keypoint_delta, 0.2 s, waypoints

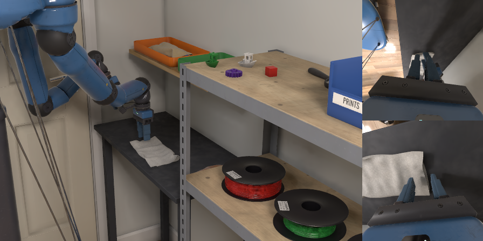R -161 868 2054, 4 100 -5, -51 6 86, 41. L -278 754 2127, 42 90 -15, 82 -30 48, 17. Base. Camera 899, 0 36 93, 100 0 0

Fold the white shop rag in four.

R500502499 L500500500 B500500500
